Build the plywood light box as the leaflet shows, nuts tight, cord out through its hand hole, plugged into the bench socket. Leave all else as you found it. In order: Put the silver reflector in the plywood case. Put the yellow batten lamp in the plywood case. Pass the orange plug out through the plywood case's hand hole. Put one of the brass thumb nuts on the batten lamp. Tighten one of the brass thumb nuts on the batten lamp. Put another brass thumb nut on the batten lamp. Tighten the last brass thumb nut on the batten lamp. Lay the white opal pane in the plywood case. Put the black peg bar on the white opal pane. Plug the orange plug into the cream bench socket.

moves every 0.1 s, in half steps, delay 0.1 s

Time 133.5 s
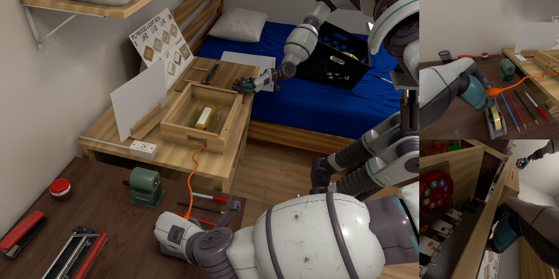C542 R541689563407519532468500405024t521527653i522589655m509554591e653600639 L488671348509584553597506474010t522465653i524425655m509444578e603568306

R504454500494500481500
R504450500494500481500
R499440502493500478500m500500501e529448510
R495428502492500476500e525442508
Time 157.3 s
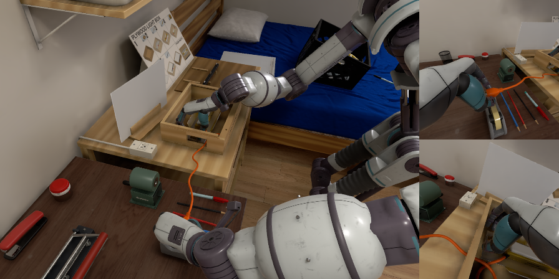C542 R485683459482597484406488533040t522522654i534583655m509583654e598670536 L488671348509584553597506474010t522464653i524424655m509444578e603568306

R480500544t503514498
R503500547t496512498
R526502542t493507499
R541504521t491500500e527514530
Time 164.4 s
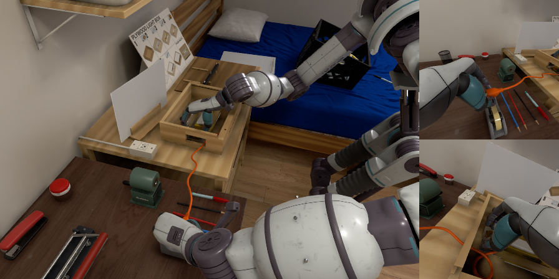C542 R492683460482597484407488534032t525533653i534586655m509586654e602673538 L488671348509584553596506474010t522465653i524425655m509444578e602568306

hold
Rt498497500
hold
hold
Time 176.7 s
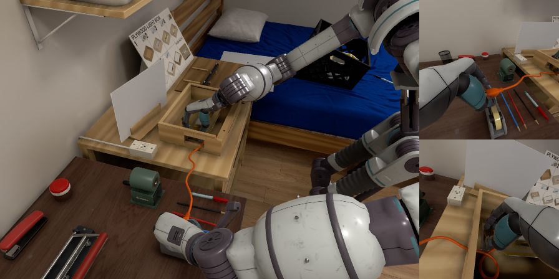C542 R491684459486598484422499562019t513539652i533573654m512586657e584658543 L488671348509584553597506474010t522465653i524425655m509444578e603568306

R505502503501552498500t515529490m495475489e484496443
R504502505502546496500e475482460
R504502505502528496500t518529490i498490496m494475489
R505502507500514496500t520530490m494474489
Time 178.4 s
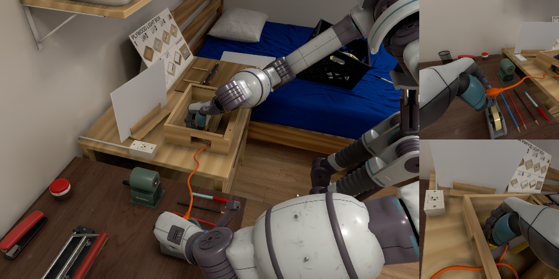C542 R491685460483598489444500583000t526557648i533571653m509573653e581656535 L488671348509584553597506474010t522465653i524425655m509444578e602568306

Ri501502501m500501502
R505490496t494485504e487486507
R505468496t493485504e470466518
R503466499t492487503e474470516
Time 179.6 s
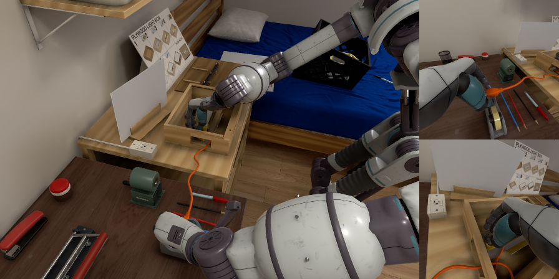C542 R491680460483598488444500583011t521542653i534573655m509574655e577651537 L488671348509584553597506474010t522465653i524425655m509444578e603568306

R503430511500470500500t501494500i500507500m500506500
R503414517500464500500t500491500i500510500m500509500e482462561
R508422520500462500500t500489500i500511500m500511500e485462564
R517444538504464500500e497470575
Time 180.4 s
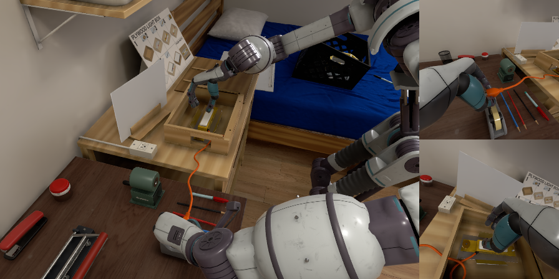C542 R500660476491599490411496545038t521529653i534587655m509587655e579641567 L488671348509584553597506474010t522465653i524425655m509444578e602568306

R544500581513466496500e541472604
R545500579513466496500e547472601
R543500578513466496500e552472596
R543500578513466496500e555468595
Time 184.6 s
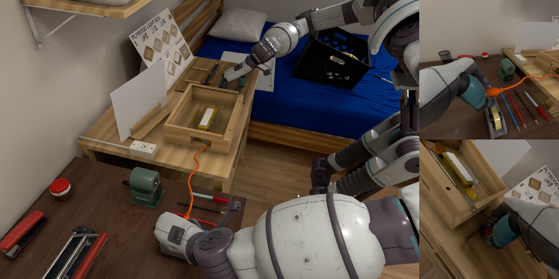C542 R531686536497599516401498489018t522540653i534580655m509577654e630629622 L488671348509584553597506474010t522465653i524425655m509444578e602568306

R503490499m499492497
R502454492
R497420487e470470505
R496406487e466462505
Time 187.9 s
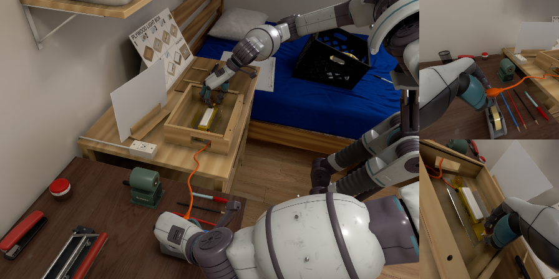C542 R510680510494598516406500467017t521540653i534578655m509576654e603632605 L488671348509584553597506474010t522465653i524425655m509444578e602568306

R501514498500502500500
R501518498500506500500t501513497
R501522498498516499500t502515496i499493499m500494498
R501522498499528497500t503516495i499493498
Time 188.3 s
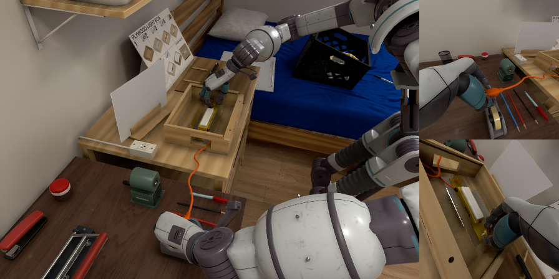C542 R510682510495599516404499472017t520540653i534578654m509576654e603633604 L488671348509584553597506474010t522465653i524425655m509444578e602568306

R501518498501536498500m500492497
R498508499502538501500
R499498497502538501500i498492498e481518468
R499498497500536500500
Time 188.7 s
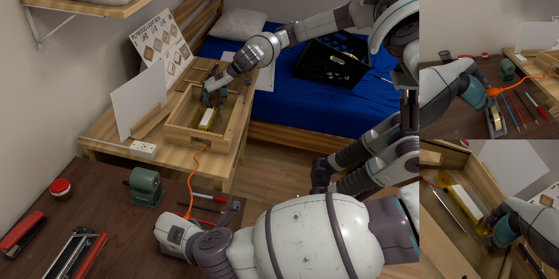C542 R510684510500599517400500499016t522540652i534578655m509576654e601639598 L488671348509584553597506474010t522465653i524425655m509444578e602568306

R499500497500536500500
R498502499503534499500
R499500497503522499500
hold
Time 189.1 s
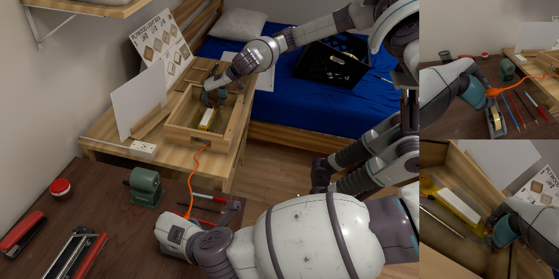C542 R510684510504599516402500521016t522540652i534578655m509576654e598643591 L488671348509584553597506474010t522465653i524425655m509444578e602568306

Rt500513497i499493498m500494498
R500498500t500511497i499494498m500495498
hold
hold
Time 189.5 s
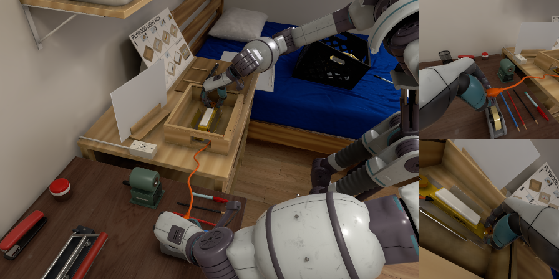C542 R510684510504598517402500521017t522540653i534578655m509576654e597643591 L488671348509584553597506474010t522465653i524425655m509444578e602568306

hold
hold
R500500500
hold
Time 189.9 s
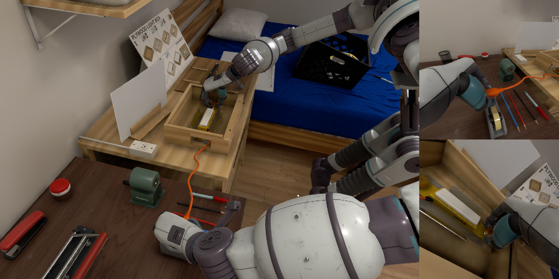C542 R510684510504598517402500521017t522540653i534578655m509576654e597643591 L488671348509584553597506474010t522465653i524425655m509444578e602568306

Rt500507498i499497499m500497499
Rt500501500i500499500m500499500
Rt500499500i500501500m500501500
hold
Rt500499500i500501500m500501500
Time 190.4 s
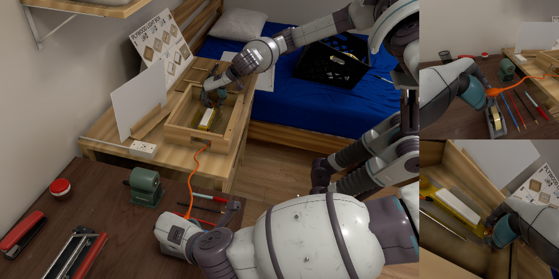C542 R510684510504598517402500521020t522538653i534580655m509577654e597643591 L488671348509584553597506474010t522465653i524425655m509444578e602568306

Ri500501500m500501500
Rt500496500i500504500m500504500
Rm500505500
Rm500503500
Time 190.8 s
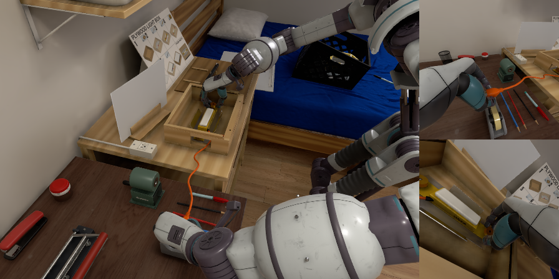C542 R510684510504598517402500521025t522536653i534582655m509580654e597643591 L488671348509584553597506474010t522465653i524425655m509444578e602568306

Ri499500500m500502500
hold
hold
R480498485503500513500t500499500
R462496474505500525500e481502479
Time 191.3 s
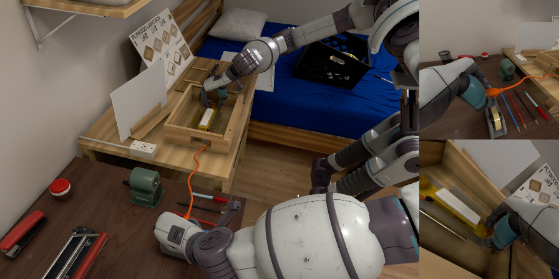C542 R510684510503598517402499522028t522534653i533583655m509583654e597643590 L488671348509584553596506474010t522465653i524425655m509444578e602568306

R453496483506500519500
R453498505503500508500t501505499
R463500528t499507499
R482502545t497507499
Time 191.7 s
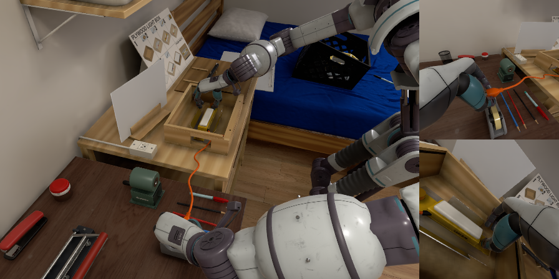C542 R500683507492598520403488521032t525530654i533583655m509583654e593642588 L488671348509584553597506474010t522465653i524425655m509444578e603568306

R504502549t494505499
R528502541t492500500e530492538
R544504520t493496501e527498530
R547504497t495493502e520506515
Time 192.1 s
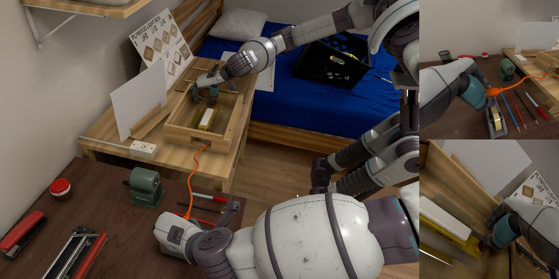C542 R502683516492598520403488522021t521541652i533583655m509583654e599641594 L488671348509584553596506474010t522465653i524425655m509444578e602568306

R536504474t498492502e505512494
R519502458t501492501e488512476
R494500454t503495501e474508467
R474500462t506498500
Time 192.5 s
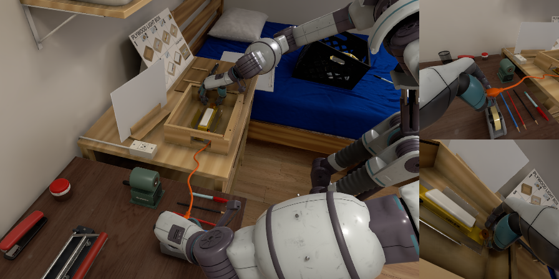C542 R508683510492598520403488521032t514530653i533583655m509583654e598643591 L488671348509584553596506474010t522465653i524425655m509444578e602568306

R460498482t508503500
R455500504t507508499
R463500528t504511499
R480502544t500512498
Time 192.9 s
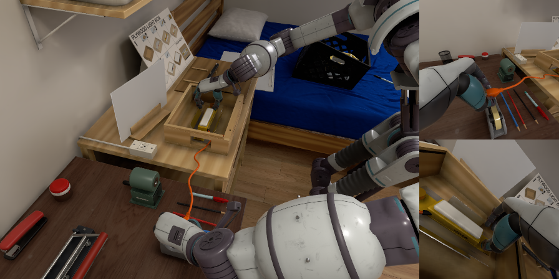C542 R500683507492598520403488521036t525527654i533583655m509583654e594642588 L488671348509584553597506474010t522465653i524425655m509444578e603568306

R504502549t496509499e522488536
R526502541t493504499e529490540
R543504522t491497500e530500529
R547504497t493493501e522508514
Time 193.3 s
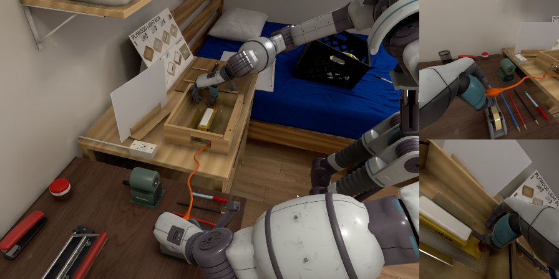C542 R501683516492598520403488522019t524543651i533583655m509583654e599641594 L488671348509584553596506474010t522465653i524425655m509444578e602568306

R538504474t496490502e505512494
R522504457t499489503e489512477
R498502452t503491502e475510465
R474500459t507496501e469504464
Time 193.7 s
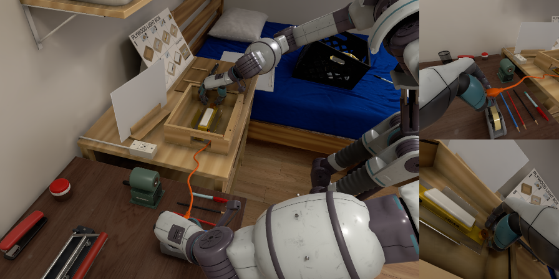C542 R508684510492598520403488521031t514531653i533583655m509583654e598643591 L488671348509584553596506474010t522465653i524425655m509444578e602568306

R458500481t508501500
R453500505t507506500
R463500528t505512499
R480502544t501514499
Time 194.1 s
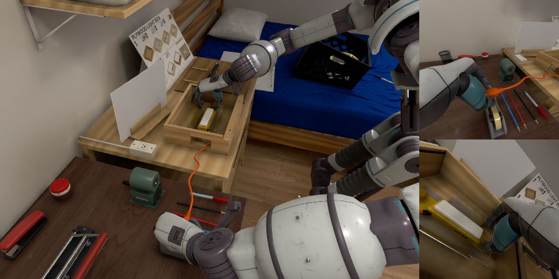C542 R500683507493598520403488521039t525523654i533583655m509583654e593642588 L488671348509584553597506474010t522465653i524425655m509444578e603568306

R504504549t496512498
R527502543t492506499e531492541
R543504522t491499500e528496532
R547504497t493493501
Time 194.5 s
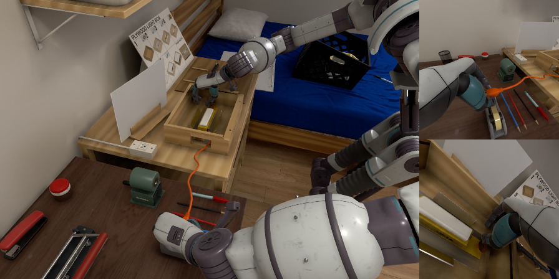C542 R502683516492598520403488522019t524543651i533583655m509583654e599641594 L488671348509584553596506474010t522465653i524425655m509444578e602568306

R538504474t496490502
R521504459t499489502
R498502452t503490502
R476500459t507495501
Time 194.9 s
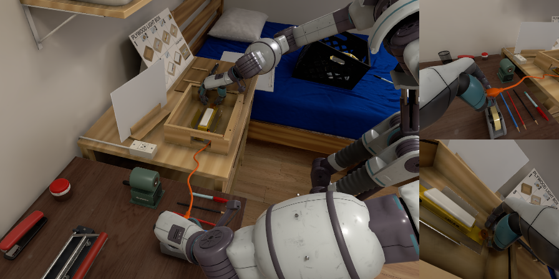C542 R508684511492598520403488521031t513531653i533583655m509583654e598644591 L488671348509584553596506474010t522465653i524425655m509444578e602568306

R459500479t509501501e468494475
R453500503t508506500
R463500528t506512499
R477504544t505521498
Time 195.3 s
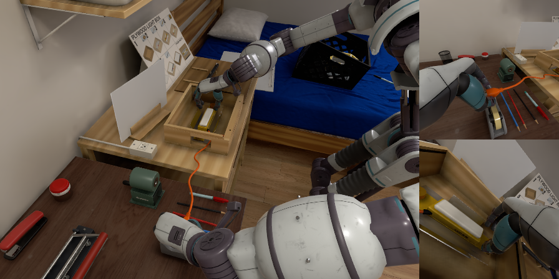C542 R501683507493598520403489521044t524518655i533583655m509583654e593642588 L488671348509584553597506474010t522465653i524425655m509444578e603568306

R501506550t497517497
R524504546t493511498
R543504526t491502500e531496532
R549504505t492495501e523500521
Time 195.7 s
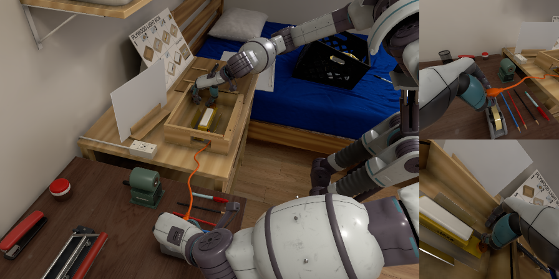C542 R502683515492598520403488522018t527545651i533583655m509583654e599641594 L488671348509584553597506474010t522465653i524425655m509444578e602568306

R534504495t493490502
Rt496488502
Rt498489502
Rt500492502
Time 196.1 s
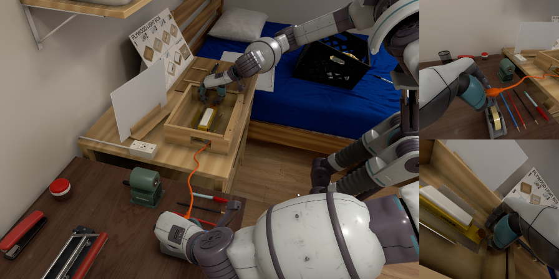C542 R507684515492598520403488521026t518536652i533583655m509583654e601642595 L488671348509584553597506474010t522465653i524425655m509444578e603568306

Rt502495501
Rt503500500
Rt503502500
hold
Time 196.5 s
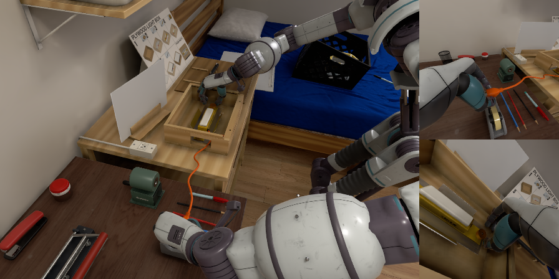C542 R507684515492598520403488521030t520532653i533583655m509583654e601642595 L488671348509584553597506474010t522465653i524425655m509444578e603568306

hold
R496500498t501500500i500501500m500501500
R495500493t501497500i500503500m500504500
R495500479
R495502466
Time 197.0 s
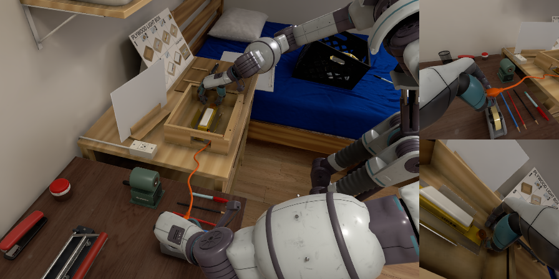C542 R507684514492598520403488521035t519530654i533585655m509585654e599642594 L488671348509584553596506474010t522465653i524425655m509444578e602568306

R488500458t504500499
R485500459t508503499
R505496469t513507500e487504482
R529494492t509511499e506500505
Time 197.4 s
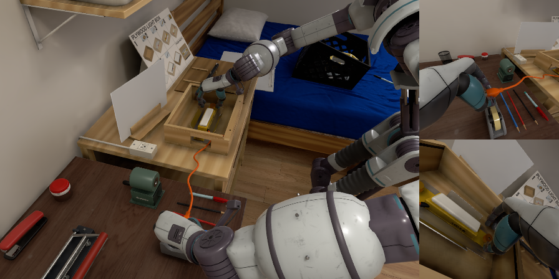C542 R505684507492598520403488521043t520523653i533586655m509587654e596644589 L488671348509584553597506474010t522465653i524425655m509444578e603568306

R532496525t502505500e524496528
R519500550t498501500e532492539
R492504546t496499500e519490528
R475506523e501492507
